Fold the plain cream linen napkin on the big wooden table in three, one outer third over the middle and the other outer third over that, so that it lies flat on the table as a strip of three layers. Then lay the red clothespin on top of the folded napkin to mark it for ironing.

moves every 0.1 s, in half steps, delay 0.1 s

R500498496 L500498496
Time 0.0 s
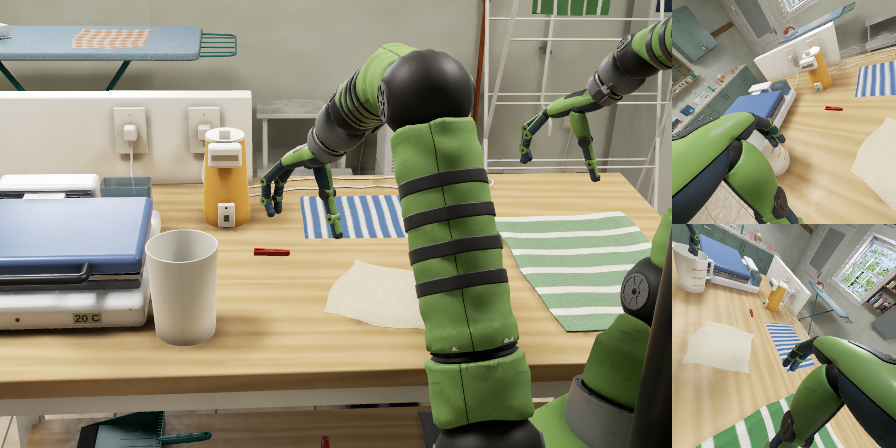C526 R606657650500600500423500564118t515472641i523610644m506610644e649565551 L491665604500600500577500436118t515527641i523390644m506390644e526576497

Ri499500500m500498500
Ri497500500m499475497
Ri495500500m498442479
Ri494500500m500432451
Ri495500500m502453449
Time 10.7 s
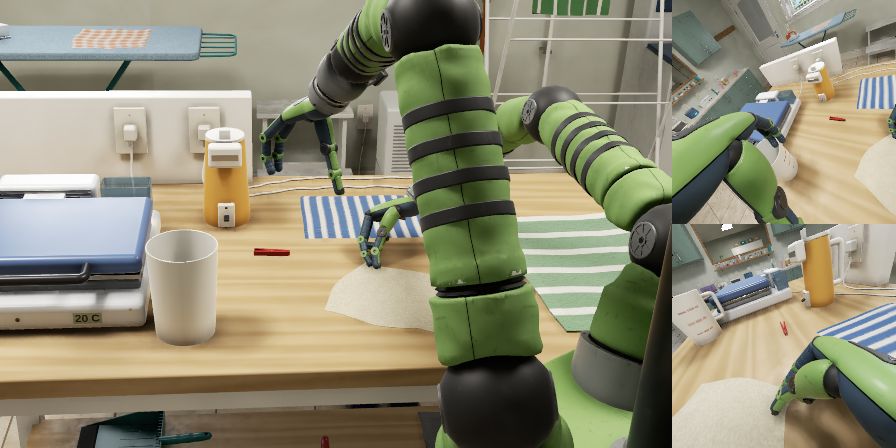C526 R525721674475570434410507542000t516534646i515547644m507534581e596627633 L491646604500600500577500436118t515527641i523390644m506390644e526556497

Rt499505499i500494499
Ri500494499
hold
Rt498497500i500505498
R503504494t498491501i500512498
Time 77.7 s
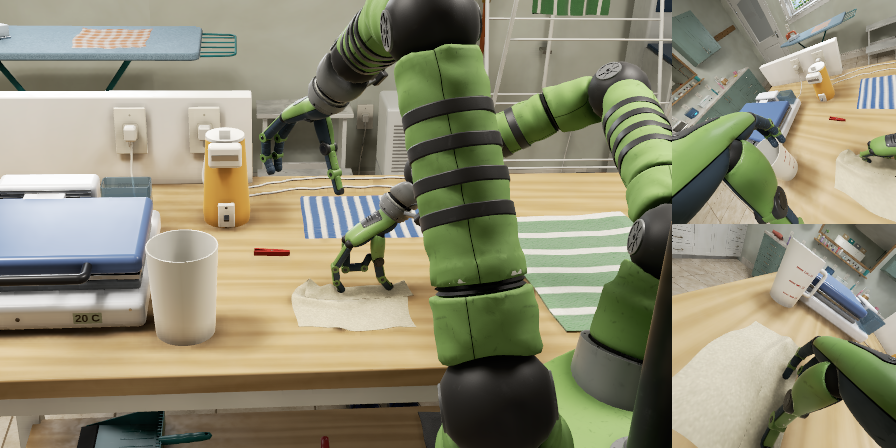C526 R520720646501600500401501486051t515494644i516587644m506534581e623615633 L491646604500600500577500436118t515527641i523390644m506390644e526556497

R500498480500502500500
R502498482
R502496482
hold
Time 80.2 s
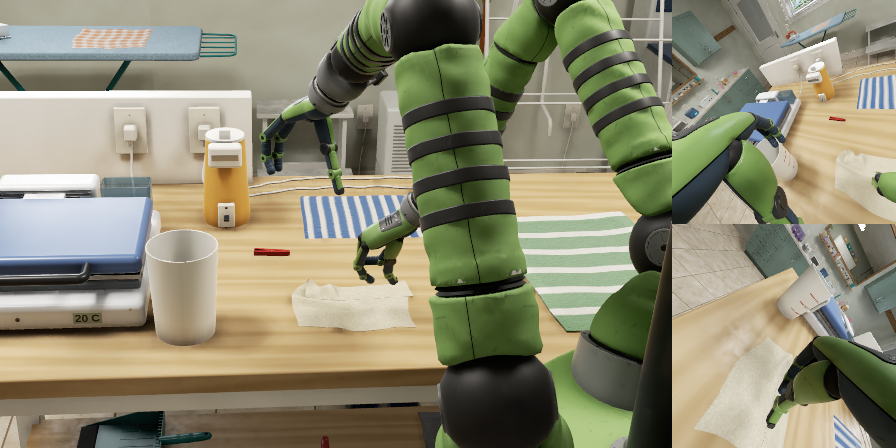C526 R526707629499593536400502491013t516518647i515558643m507535580e584566593 L491646604500600500577500436118t515527641i523390644m506390644e526556497

R526490439542504503500i500502501m500499501
R527490439544504501500i500498499m500499500
R527492441544506501500t498502500m500499497
R525494447540506501500i500497499m500500496
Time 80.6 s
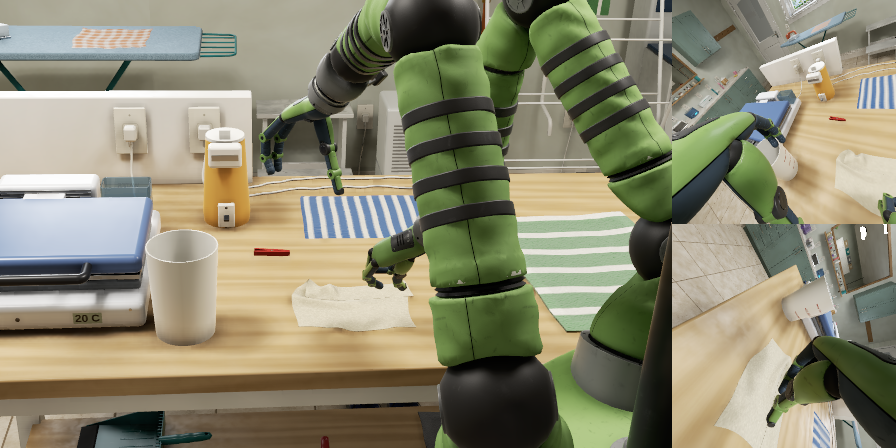C526 R531704620498581559400502494013t516519647i515558643m506535580e568564577 L491646604500600500577500436118t515527641i523390644m506390644e526556497

R521494456532504502500m500500496
R516496470522502501500t499502500m501500496
R508496483i500504501m500499502
R503498492t499501499
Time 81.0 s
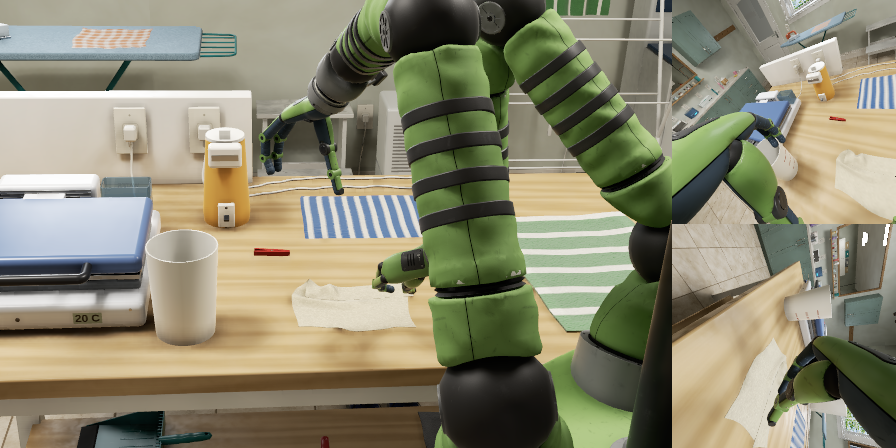C526 R534703614499571571400502497011t516520647i515558643m506535578e558567567 L491646604500600500577500436118t515527641i523390644m506390644e526556497

hold
Rm500499502
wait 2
R499522506500494500500
R498546514500490500500t499499499m500499502
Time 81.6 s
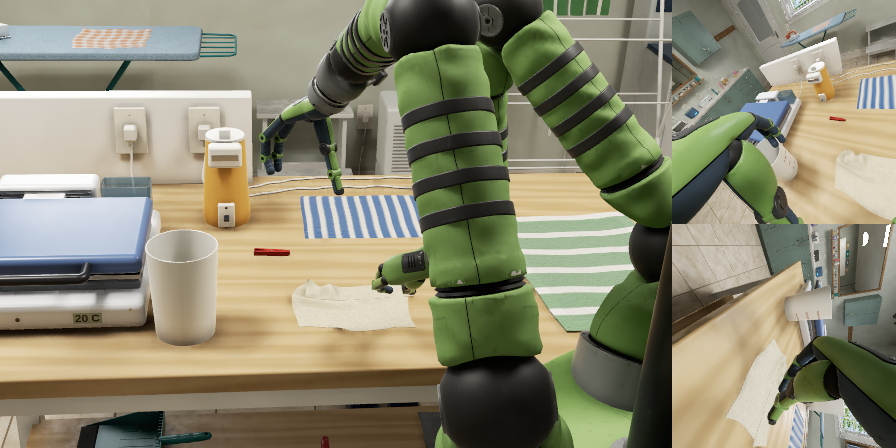C526 R534704615498571571400502496011t516522647i515561644m506535580e558568568 L491646603500600500577500436118t515527641i523390644m506390644e526556497

R500572518500486498500
R500578514500488500500
R501570508500492500500m500499501
R500552502
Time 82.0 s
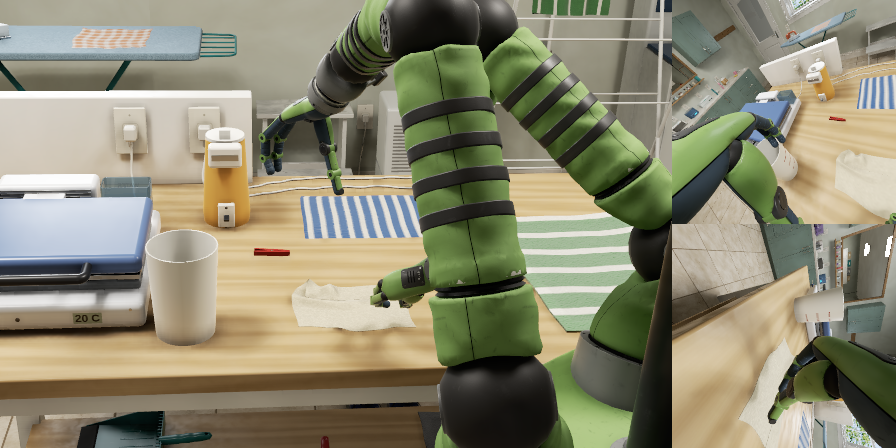C526 R533716617494571570401502489010t516523647i515561644m506535581e548582576 L491646604500600500577500436118t515527641i523390644m506390644e526556497

R500530498
Rm500499501
hold
hold
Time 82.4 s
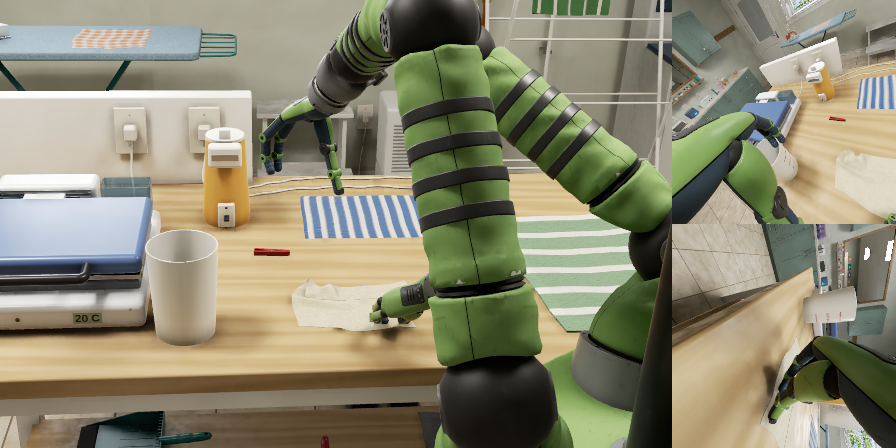C526 R533721618493571570401502488010t515523647i515561644m506535581e546586577 L491646604500600500577500436118t515527641i523390644m506390644e526556497

hold
Rt499497500m501499500
R500500498
R500502498t499497500
hold
R502502500
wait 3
R502502498500500498500
R502502498500500496500t499499500
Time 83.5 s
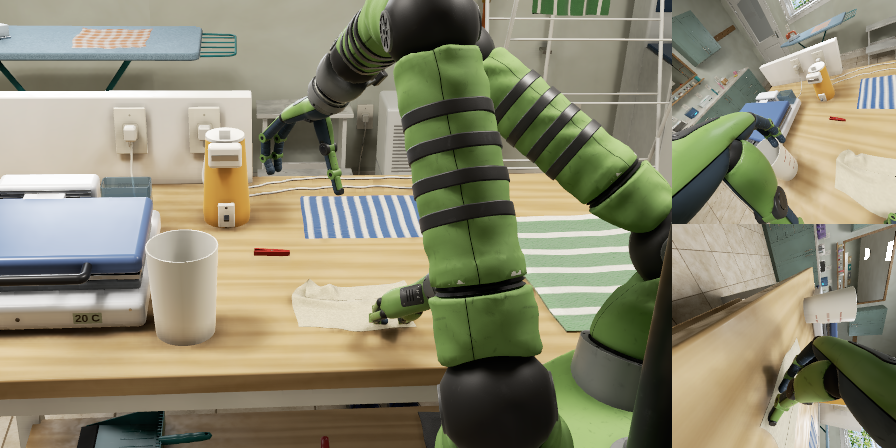C526 R533721618493571570401502488012t515521647i515561644m506534581e546586577 L491646603500600500577500436118t515527641i523390644m506390644e526556497

Rt498499500
hold
R504504500500500498500i500499500
hold
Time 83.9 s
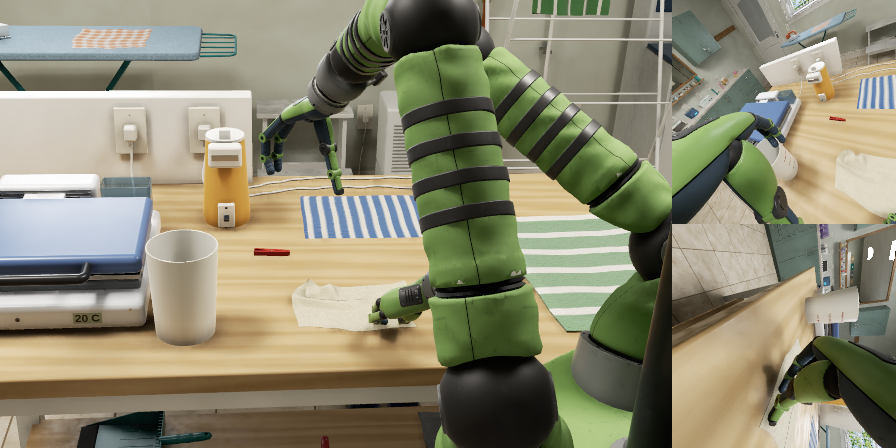C526 R533721618495570571401504488012t515521647i515561644m506533581e545586576 L491646604500600500577500436118t515527641i523390644m506390644e526556497

hold
Rt499502500i500498500
R502502500t499505500i500496500
R500504500500500498500
R498504498i500495500
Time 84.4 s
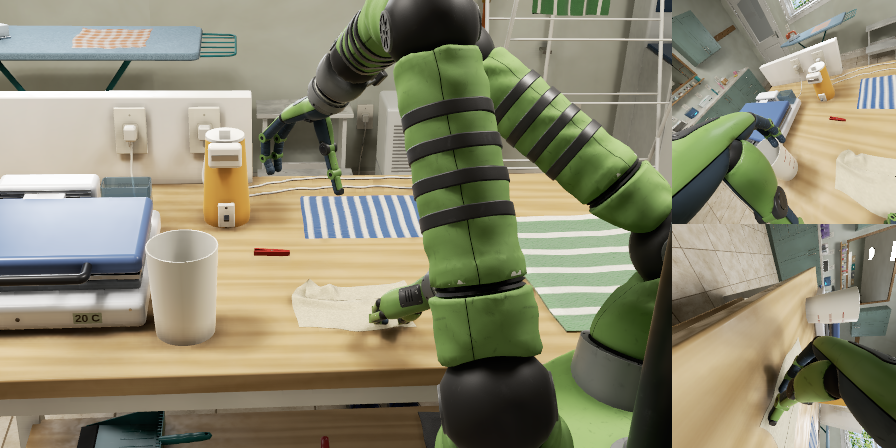C526 R533721618495570571401505488009t515522647i515559644m506534581e545586576 L491646604500600500577500436118t515527641i523390644m506390644e526556497

R496502498500500496500t500505500i500495500
Rt500505500i500495500
R498504498499500494500t500505500i501495500
R498504498t499505500i500494500
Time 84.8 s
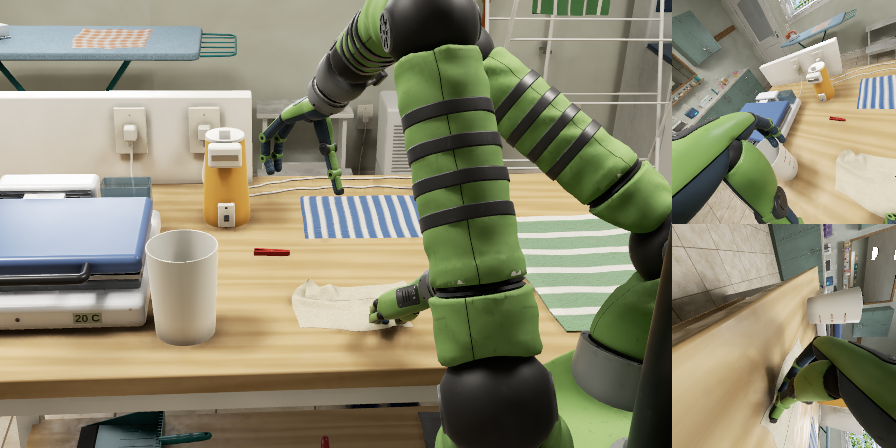C526 R532721618496570571401507488005t515524647i515554644m507534581e545585575 L491646604500600500577500436118t515527641i523390644m506390644e526556497

R498504498
R498504498500502498500t499505500i500494500
Ri501493500
R500502500i501493499
